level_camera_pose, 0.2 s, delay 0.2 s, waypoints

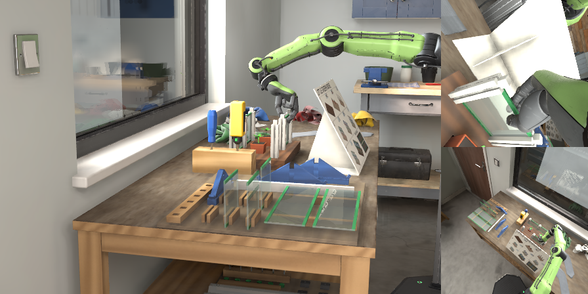R 237 319 2150, -4 87 -49, 98 -6 -18, 2, tips 15 37 124, 23 54 125, 7 54 125, -10 41 59. Base. Camera 451, 0 19 98, 100 0 0
R559580788496587451598494482002t500500500i500500500m500500500r500500500 B500500500

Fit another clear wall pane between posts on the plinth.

R559580788496587450598494481015t500495500i500507500m500508500r500499504
